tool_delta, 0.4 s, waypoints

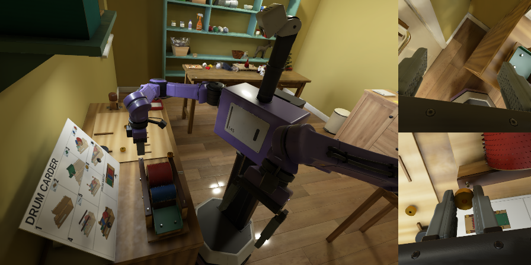R -171 548 603, 0 100 1, 28 1 -96, 24. L 147 403 235, -37 87 -33, -67 0 74, 94. Base. Camera 698, 7 58 81, 99 -13 0

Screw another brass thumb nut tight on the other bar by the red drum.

R499506520499499497493 L500501500500500500500 B500500500
